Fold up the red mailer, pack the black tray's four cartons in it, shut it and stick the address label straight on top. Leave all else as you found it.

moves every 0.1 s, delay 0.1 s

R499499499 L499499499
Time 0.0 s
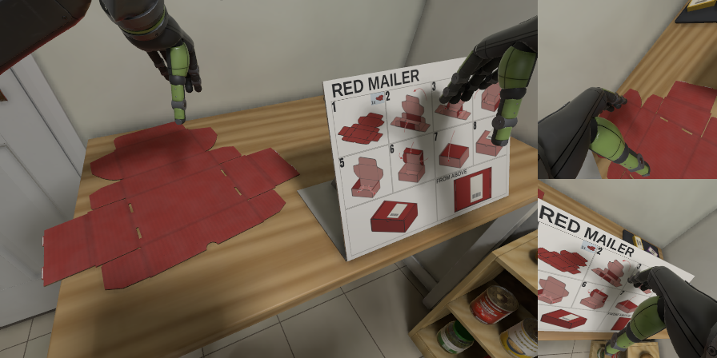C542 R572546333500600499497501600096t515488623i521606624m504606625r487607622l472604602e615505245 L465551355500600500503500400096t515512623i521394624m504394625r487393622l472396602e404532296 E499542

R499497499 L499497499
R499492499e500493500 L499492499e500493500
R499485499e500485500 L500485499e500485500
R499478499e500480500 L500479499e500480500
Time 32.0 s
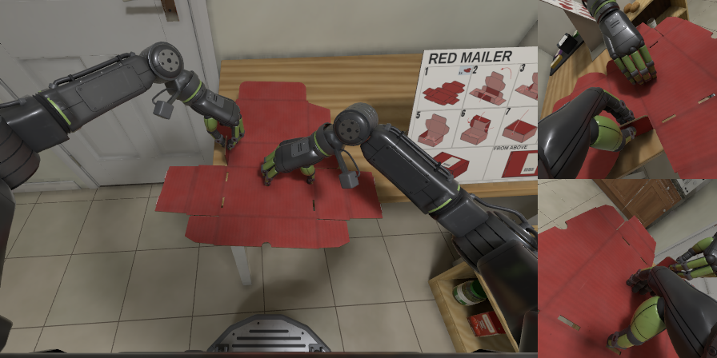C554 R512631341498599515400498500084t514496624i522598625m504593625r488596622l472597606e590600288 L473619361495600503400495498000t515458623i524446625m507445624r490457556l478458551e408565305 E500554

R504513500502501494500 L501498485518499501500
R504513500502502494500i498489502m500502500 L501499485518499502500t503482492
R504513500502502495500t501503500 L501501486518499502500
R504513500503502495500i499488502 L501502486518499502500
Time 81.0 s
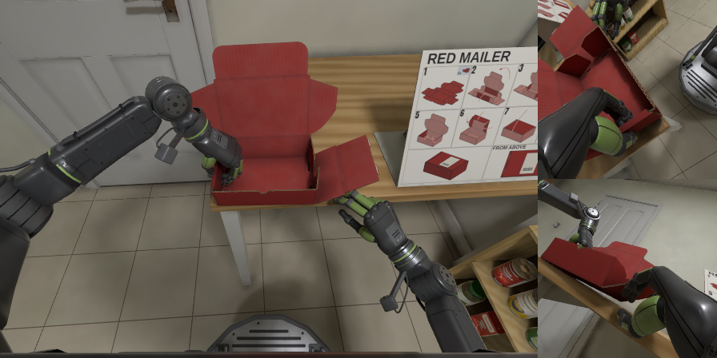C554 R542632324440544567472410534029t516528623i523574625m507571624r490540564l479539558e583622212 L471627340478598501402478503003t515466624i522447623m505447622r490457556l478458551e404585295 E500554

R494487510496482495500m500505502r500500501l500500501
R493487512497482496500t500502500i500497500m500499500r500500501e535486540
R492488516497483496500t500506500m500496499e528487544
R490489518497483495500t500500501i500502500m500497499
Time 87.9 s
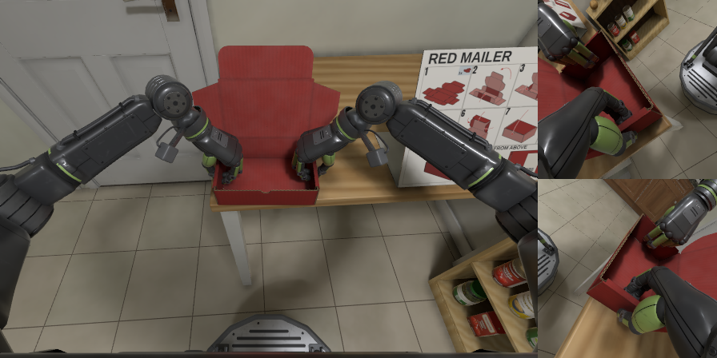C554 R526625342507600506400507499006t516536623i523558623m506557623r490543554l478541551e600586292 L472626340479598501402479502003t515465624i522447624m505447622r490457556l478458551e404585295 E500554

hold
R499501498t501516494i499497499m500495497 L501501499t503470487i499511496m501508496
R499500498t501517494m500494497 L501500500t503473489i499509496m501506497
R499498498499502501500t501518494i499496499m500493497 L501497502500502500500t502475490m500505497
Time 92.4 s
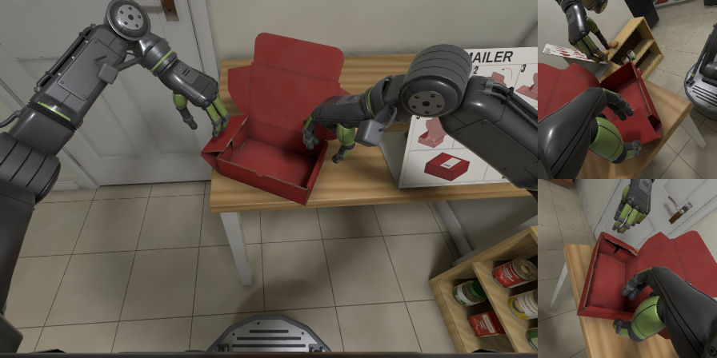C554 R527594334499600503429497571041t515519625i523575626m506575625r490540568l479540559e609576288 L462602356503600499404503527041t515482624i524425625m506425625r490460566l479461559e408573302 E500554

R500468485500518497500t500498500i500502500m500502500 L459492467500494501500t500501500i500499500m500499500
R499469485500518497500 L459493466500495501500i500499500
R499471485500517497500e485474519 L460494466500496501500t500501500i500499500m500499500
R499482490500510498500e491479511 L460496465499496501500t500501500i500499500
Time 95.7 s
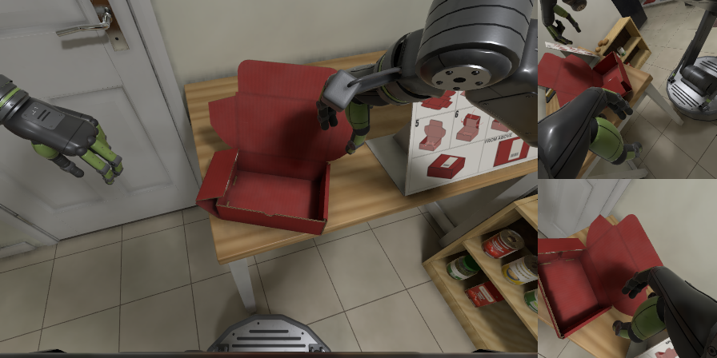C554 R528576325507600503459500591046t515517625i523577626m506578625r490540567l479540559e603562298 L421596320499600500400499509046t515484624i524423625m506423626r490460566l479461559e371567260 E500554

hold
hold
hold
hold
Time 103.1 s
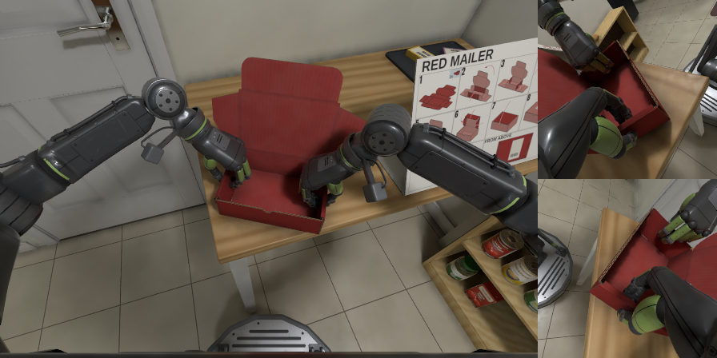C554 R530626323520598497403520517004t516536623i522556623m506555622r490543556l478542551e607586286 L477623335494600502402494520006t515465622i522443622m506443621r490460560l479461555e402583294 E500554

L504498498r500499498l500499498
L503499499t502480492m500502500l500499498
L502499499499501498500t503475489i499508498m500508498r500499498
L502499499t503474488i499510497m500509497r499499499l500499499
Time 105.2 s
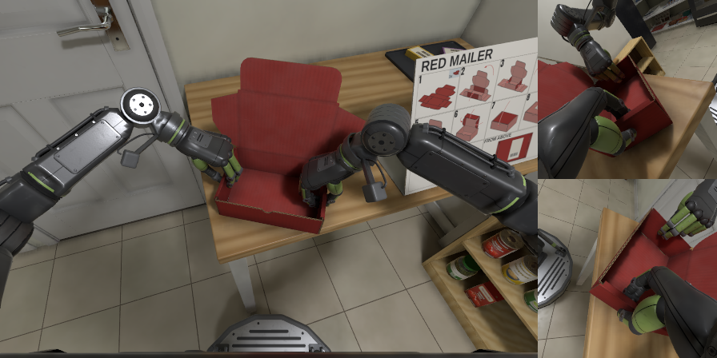C554 R529626323519598497403520517004t516536623i522556623m506556622r490543556l478542551e607586286 L475623335521598496404521520003t515461623i523443624m507443624r490457556l478458551e398588288 E500554

L504500499503500511500t499486494i499508496m499507496
L504509500503500514500t499489496i500507497e505490511
L503520502503500515500t499490497i500505498m500505497
L500531502503500515500t499491497i500504499m500503499
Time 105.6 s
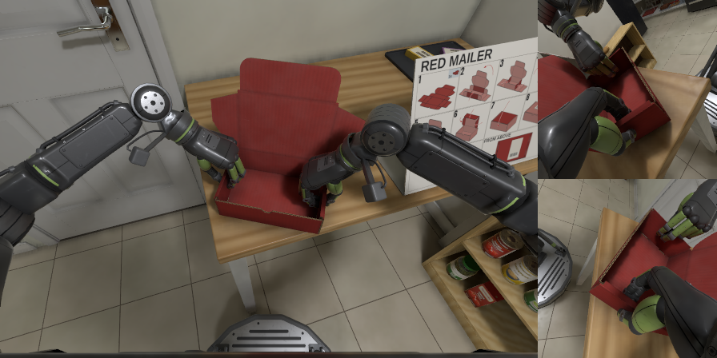C554 R529626324519598497403519517004t516537623i522556623m506556622r490543556l478542551e607586286 L476624336505600500402505520004t514463623i523444623m506444623r490457556l478458551e399585291 E500554

L498535502502500513500t503489497i499502500
L496533502499500509500
Lt502488497m500501500
hold
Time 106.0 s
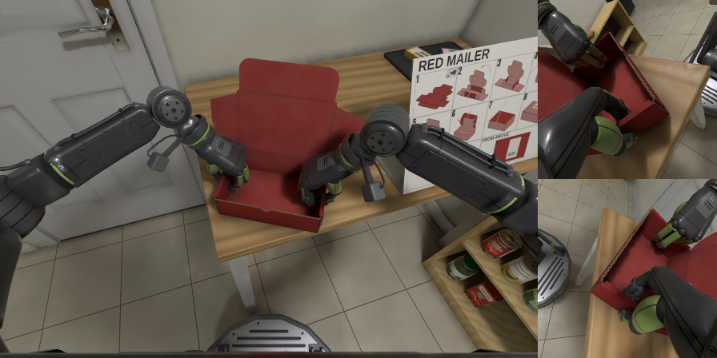C554 R529626325519598498403519517004t515537623i522556623m506556622r490543556l478542551e606587287 L476628338491599507403490521006t515467624i523445624m506446622r490458550l478458551e401584296 E500554

R499501503500500500500 L499501503499500500500t501487496
hold
R500502502 Lt501487496i500503499m500503499
Lt501486496
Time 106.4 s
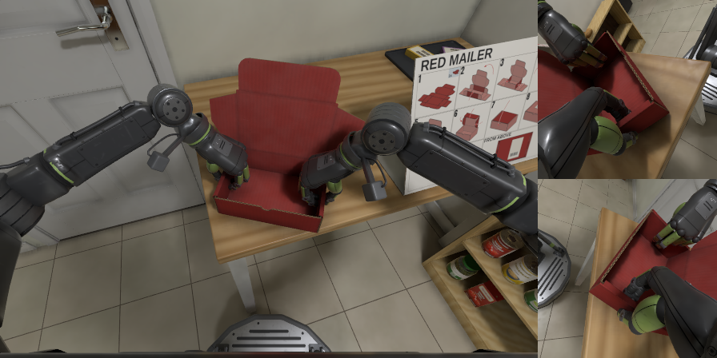C554 R529625324519598498403519517004t516537623i522556623m506556622r490543556l478542551e607586285 L476627337490599509403488522006t516466624i523445624m506445623r490457553l478458551e402583294 E500554

hold
Rt501512496i500496499m500497499 Lt500493498i500501500m500501500r500500501
Rt500499500i500499500m500499500 Lt500500499i499500500m500499500r500500501
Rt500498500i500502500m500502500 Lt500502500i500497500m500497500r500500501
Rt500497500i500504500m500504500 Lt500504500i500495500m500495500r500500501
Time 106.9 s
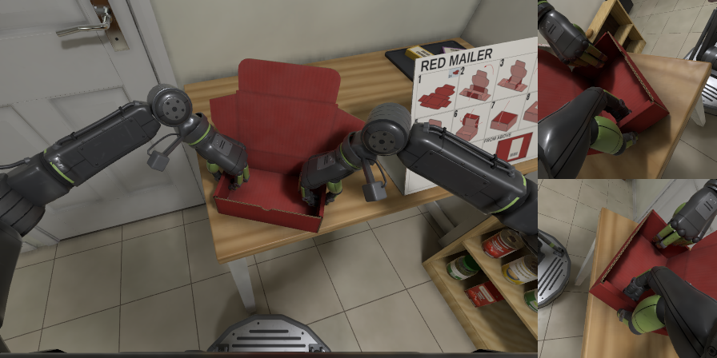C554 R529625324518598498403519517006t516536623i523557624m507556623r490543556l478542551e606586285 L476627337490599508403489522007t515467624i523445624m506445624r490457553l478458551e402583294 E500554

Rt500492500i500509501m500509501r500499502l500499501 Lt500508500i501490501m500490501r500502502l500501501
R500499499t499490501i500510502m500509502r500500504l501498505 Li501491501m500490501r500502507l501502505
Rt499493501i501506501m500507502r500499506l500499503 Lt500504500i500493501m500493501r500502511l500501503
Rr500498506l501498504 Lr499501510l501502503
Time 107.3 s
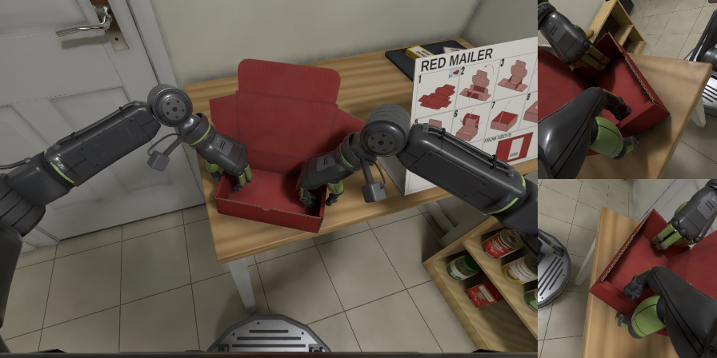C554 R529626324519598498403519517022t516528624i523565625m507565624r490543557l478541553e606586285 L477627337491599507403489521024t515475624i523436625m506435624r490458555l478459553e402583294 E500554

Ri501501500r500497510l501498503 Li500498500m500498501r499501509l501502503
Rm500501500r500498510l501499503 Lr499500513
Rr499500511 Lr500500513
Rr499500509l500500502 Lr500499513l501500502
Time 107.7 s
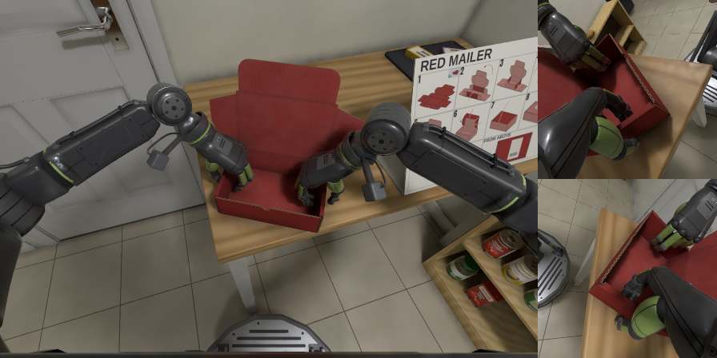C554 R528625324519598499403518517028t515525624i524568625m507568625r490540563l479538557e606586286 L477626337491599508403490521028t515476624i523432625m506432625r490460561l479462557e402583295 E500554

Rr499501506
Rr500500504l500500501 Lr500497511l500499501
R502491500 L498500500l500499501
R502473500500501502500 L498483500r499497511
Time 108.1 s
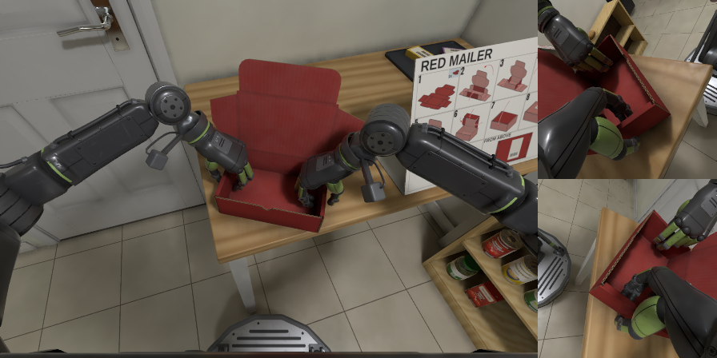C554 R529626324519598498403519517029t515525624i524568625m507568625r489541572l478539559e606586286 L477626337492599509403490521029t515476624i523432625m506431625r490461565l479462559e402583294 E500554

R502463499501503506500t500498500i500503500m500503500r500500499 L497470499497499498500t500502500i500497500m500498500
R504467494502506512500r500500497 L496462498495496493500r500500497
R504473491503508514500t500497500i500504500m500504500r500500496 L492465494494494490500t500504500i500496500m500496500r500501492
R504475492503510513500 L487469491494494490500r500501492
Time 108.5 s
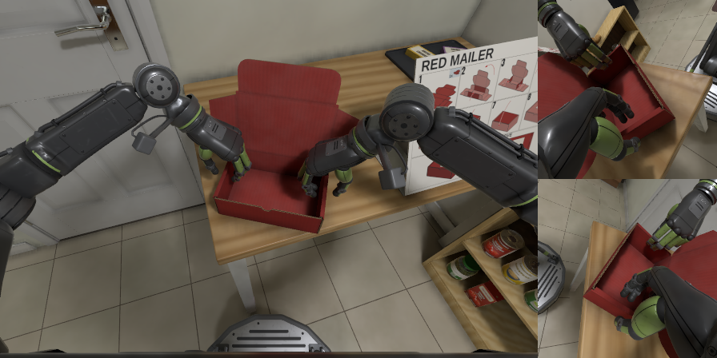C554 R529613322510600499403510522032t515523624i524571625m507571625r490540572l479539559e610583283 L476615336496600504402495519032t515477624i524430625m506430625r490458574l479461560e400579294 E500554

R502475496502513509500t500497500i500502500m500502500r500500498 L477475490495494494500t500503500i500497500m500496500r500501496
R499475499501516503500r500500498 L465479488498494499500m500498500e472486479
R497473501501518499500t500498500i500502500m500502500r500500498 L457483486500495501500t500502500i500498500m500498500
R496472501501519497500r500500498 L453487486500496501500r500500499
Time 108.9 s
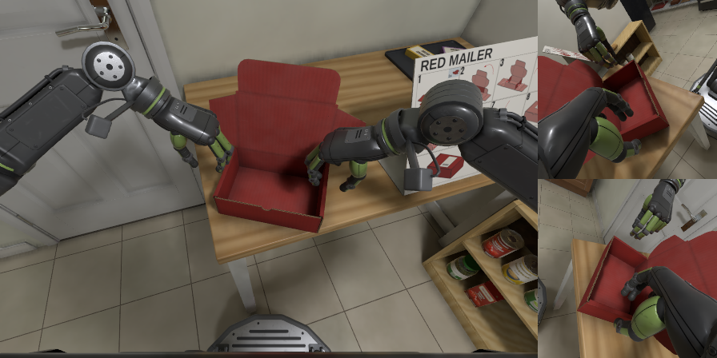C554 R530603321497600502409496540038t515520624i524573625m507573625r490540569l478539559e616580278 L466603332505600498401505509039t515480624i524426625m506426626r490460567l479461560e390576287 E500554

R496473501501519497500t500498500i500502500m500502500r500500498 L452491487499497501500t500502500i500498500m500498500
R495473502501519498500 L452493488500497502500
R495472504500519498500t500498500i500502500m500502500 L453494488500497502500t500502500i500498500
R494472506500518498500 L453496488m500499500
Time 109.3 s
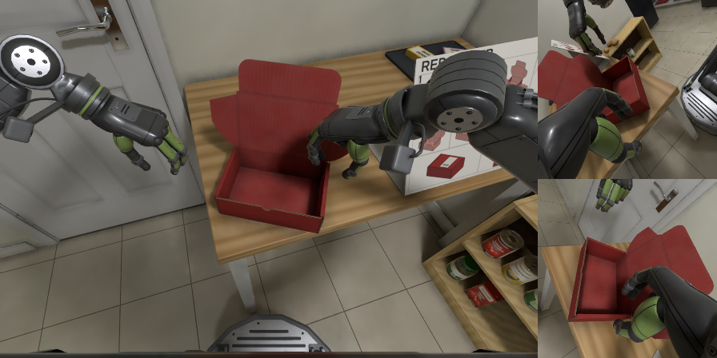C554 R528591323501600504424498565042t515519624i524575625m507576625r490540567l478539559e612575285 L445599327503600499400503504043t515482624i524424625m506424626r490460566l479461560e378570274 E500554

R493472507500518498500t500498500i500502500m500502500 L452497489500498501500m500499500
R492472509501519497500 L452498489500497501500t500501500
R493478507501515498500 L464498490
R497489503 L483499495
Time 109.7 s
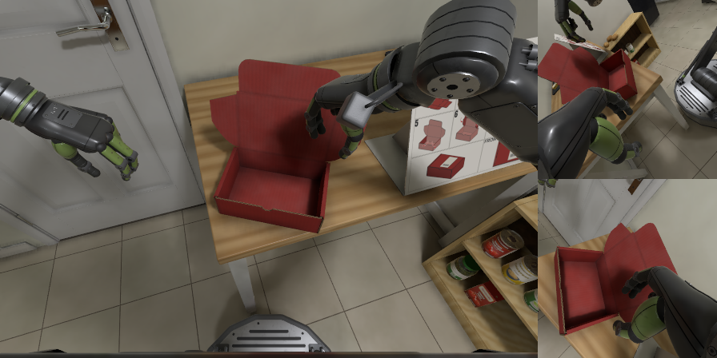C554 R525579326506600503445500584046t514517624i524578625m507578625r490540567l478539559e603567297 L424598322502600499400502500045t515483624i524423625m507423626r490460566l479461560e371564259 E500554

hold
R503500499500500500500
hold
hold
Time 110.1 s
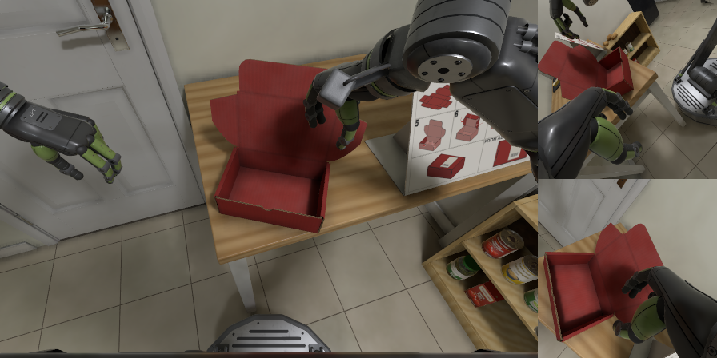C554 R525576327506600503450500587046t514516624i524578625m507578625r490540567l478539559e601565299 L419598321502600498400502500046t515484624i524423625m507423626r490460566l479461560e370563257 E500554

hold
R500499499
R501500500 L501499498
hold
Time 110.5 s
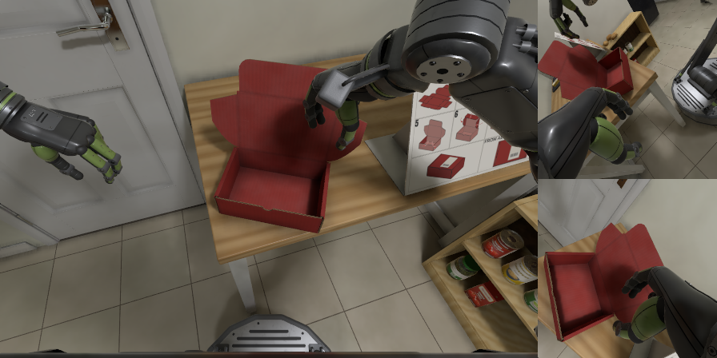C554 R525576327507600503450500587046t514516624i524578625m507578625r490540567l478539559e600565300 L419598321502600498400502500046t515484624i524423625m507423626r490460566l479461560e370563257 E500554

hold
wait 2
Lt500503500i500495501m500498500r500500501
Lt500512501i499486502m499491501r500502512l501501504
Lt500521500i498481501m499481501r499492537l501500525
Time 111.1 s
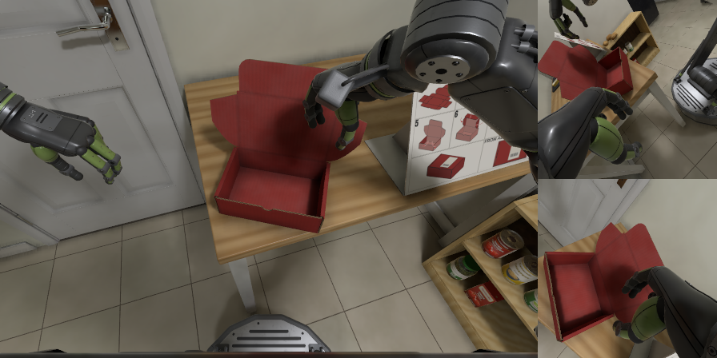C554 R525576327507600503450500587046t514516624i524578625m507578625r490540567l478539559e600565300 L419598321502600498400502499047t515484624i524421625m507422626r490460566l479461560e370563256 E500554

Lt500523499i498479498m498476500r496456553l497477545
Lt501517498i498486497m498481499r498433538l491442538
Lr499451515l493442516
Lr501476500
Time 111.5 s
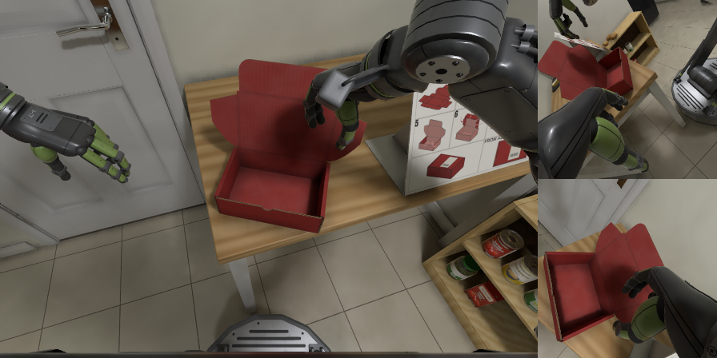C554 R525576327506600503450500587046t514516624i524578625m507578625r490540567l478539559e600565300 L419598321502600498400502499096t515510624i521397625m505397626r487420623l475436607e370563256 E500554

Li500499500r500491498l500486495
Lr500494499
Rt501497501i499504502m499501501 Ll500495497
Rt500488501i499513502m499509501r500496511l501499504
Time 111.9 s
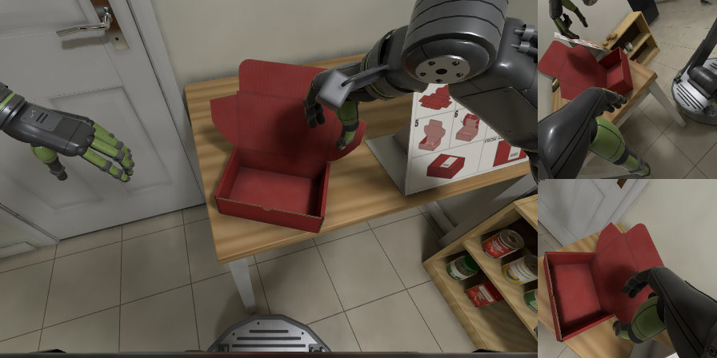C554 R525576327506600503450500587046t514516624i524578625m507578625r490540567l478539559e600565300 L419598321502600498400502499096t515512623i521394624m504394626r487394622l472398604e370563256 E500554

Rt500479500i498518500m499518501r499511540l501501526
Rt500477498i498521497m498524500r497541553l497524546
Rt501483497i498515497m498519499r498566538l492559538
Rr499547515l492561514
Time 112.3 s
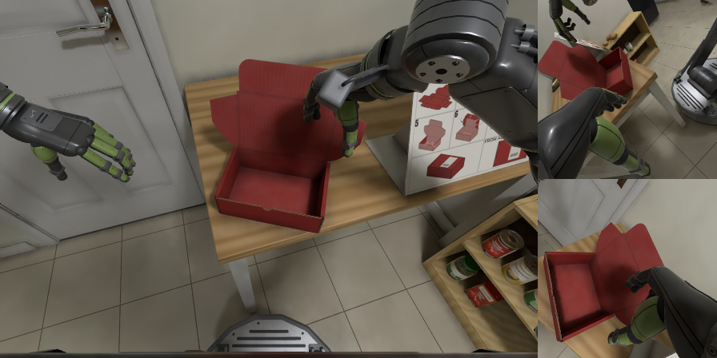C554 R525576327506600503450500587086t515496625i522598626m505596627r489552609l479541590e600565300 L419598321502600498400502499096t516513623i521394624m504394626r487393622l473399604e370563256 E500554

Rt500497499r501523500l496535497
Rt500499500r500511498l500512495
Rr500508498l501505497
R501497499l501504498 L501496499e500495501
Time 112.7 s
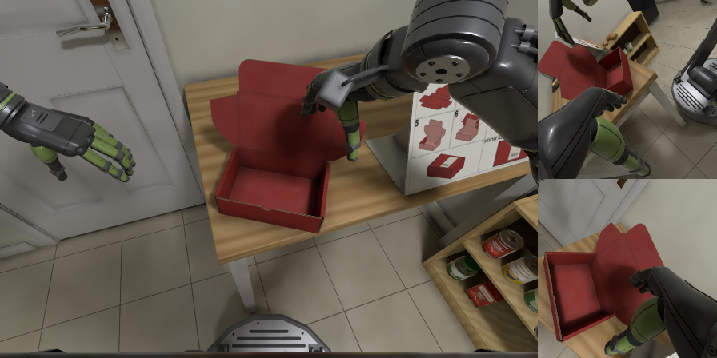C554 R525576327506600503450500587096t515488623i521606624m504606625r488602623l471600605e600565300 L419598321502600498400502499096t516513623i521394624m504394626r487393622l473399604e370563256 E500554

R501490499l500503499e500490500 L501489499e500488500
R501482499e500482500 L500481499e500481500
R501476499e500477501 L501476499e500478501
R501475499e499477502 L501475499e501481501
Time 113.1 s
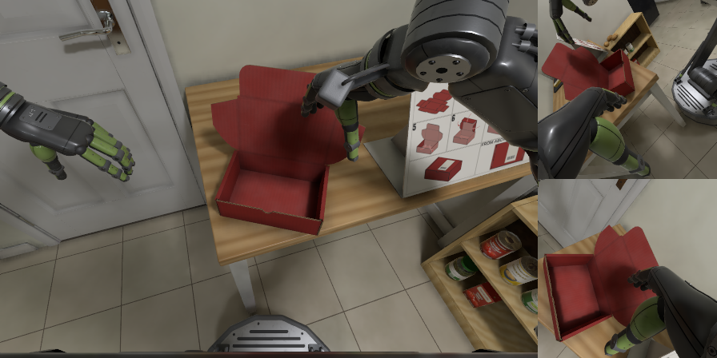C554 R525576327507600503450500587096t515488623i521606624m504606625r488607622l472604603e600565300 L419597321502600498400502499096t516513623i521394624m504394626r487393622l473399604e370562256 E500554

R501477499e499479501 L501476499e501482501
R501478499e499479500 L501478499e500479501
R501479499e500480500 L501479499e500479501
R502480498e500481500 L501480498e500481500
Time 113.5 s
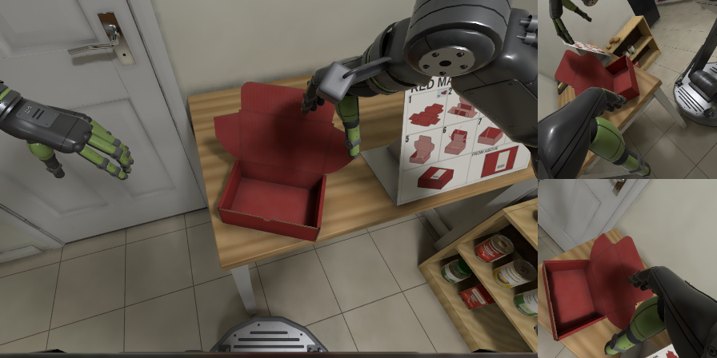C554 R524575328506600503450500587096t515488623i521606624m504606625r488607622l472603603e600564300 L419596321502600498400502499096t516513623i521394624m504394626r487393622l473399604e370562257 E500554

R502485498e501484499 L501484498e500483500
R501492499e501491498 L501492499e500488500
hold
hold
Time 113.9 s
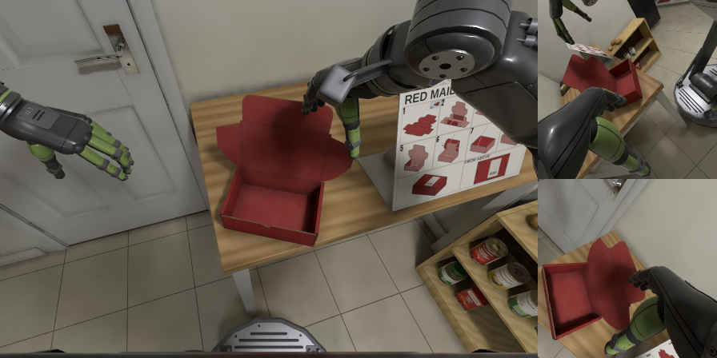C554 R525576327507600503450500587096t515488623i521606624m504606625r488607622l472603603e601564300 L419597321502600499400501499096t516513623i521394624m504394626r487393622l473399604e370562256 E500554

hold
hold
hold
Re503493499
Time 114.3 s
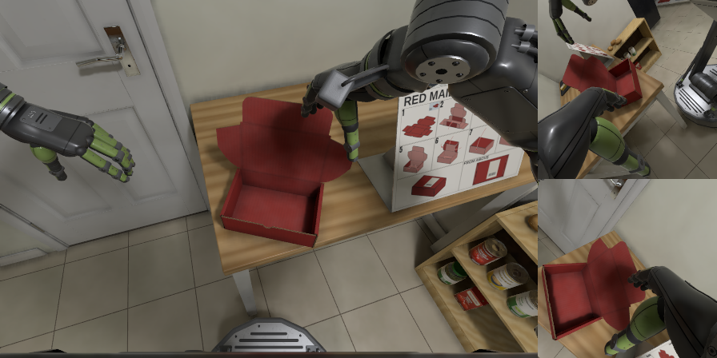C554 R525576327507600503450500587096t515488623i521606624m504606625r488607622l472603603e601565299 L419598320502600498400502499096t516513623i521394624m504394626r487393622l473399604e370562256 E500554

Re512478495
Re514469493
Re513467492
Re511466490
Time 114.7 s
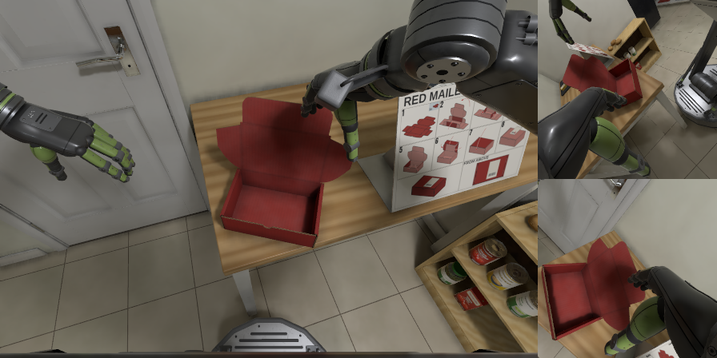C554 R524577327507600503450501587096t515488623i521606624m504606625r488607622l472603603e604557298 L419598320502600498400502499096t516513623i521394624m504394626r487393622l473399604e370562256 E500554

Re510466490
Re507468490
Re505469490
Re502469490
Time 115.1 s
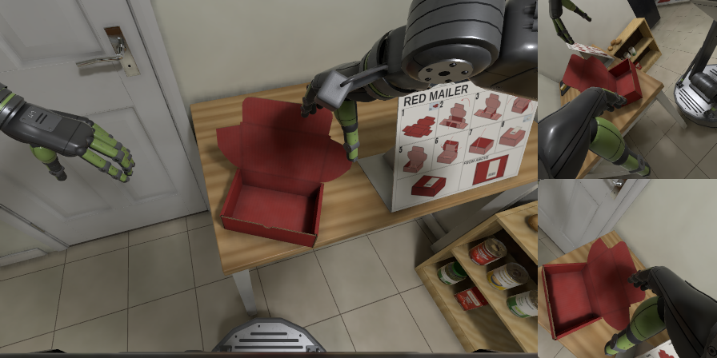C554 R524577327507600503450501587096t515488623i521606624m504606625r488607622l472603603e609542294 L419598320502600498400502499096t516513623i521394624m504394626r487393622l473399604e370562256 E500554

Re502469489
Re500470489
Re498470489
Re496469488
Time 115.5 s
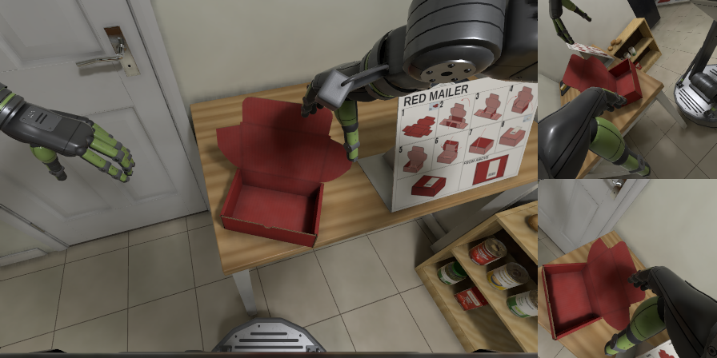C554 R525577327507600503450501587096t515488623i521606624m504606625r488607622l472603603e610529289 L419598321502600498400502499096t516513623i521394624m504394626r487393622l473399604e370562256 E500554

Re494469488
Re492469487
Re490469487
Re487469486
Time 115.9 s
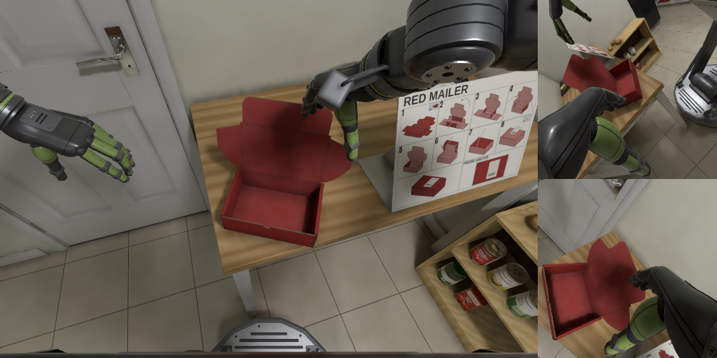C554 R525577327507600503450501587096t515488623i521606624m504606625r488607622l472603603e607515283 L419598321502600498400502499096t516513623i521394624m504394626r487393622l473399604e370562256 E500554

Re489477489
hold
hold
hold
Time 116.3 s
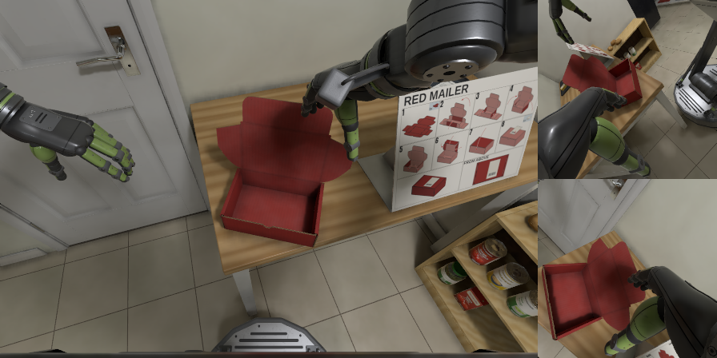C554 R525576327507600503450501587096t515488623i521606624m504606625r488607622l472603603e604505279 L419598321502600498400502499096t516513623i521394624m504394626r487393622l473399604e370562256 E500554

R501499499
B500498502
B500493507
B499486515
